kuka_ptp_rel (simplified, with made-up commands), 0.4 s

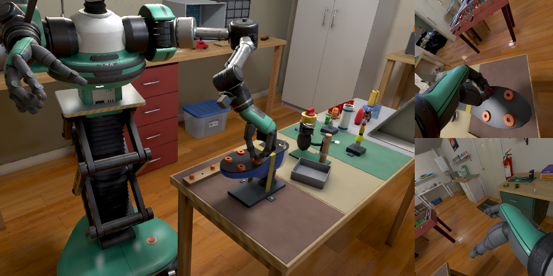R joints 62 64 -35 133 -141 78 -60, 526 -187 409, 63 56 -53, 70 -72 6, 96, tips 15 -12 123, 21 106 124, 4 106 125, -13 107 122, -28 104 102. L joints 104 53 -106 102 56 -81 95, 563 272 171, -1 -1 -100, -76 -66 1, 5, tips 16 -36 124, 23 -55 125, 6 -58 125, -10 -41 62, -21 -40 55. Torso joints 266. Base. Camera 1136 -254 614, -75 47 -46, 51 86 5

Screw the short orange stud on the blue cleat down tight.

R: PTP_REL {A1 0.03, A2 -0.05, A3 -0.02, A4 0.00, A5 -0.02, A6 0.05, A7 -0.01}
L: PTP_REL {A1 1.09, A2 10.74, A3 -1.22, A4 0.73, A5 12.57, A6 27.67, A7 -49.42}
L: GRIP(0.0)
L: SET_ring({ring_x 0.1, ring_y 0.0, ring_z -2.3})
L: SET_little({little_x -0.5, little_y 0.2, little_z -2.5})
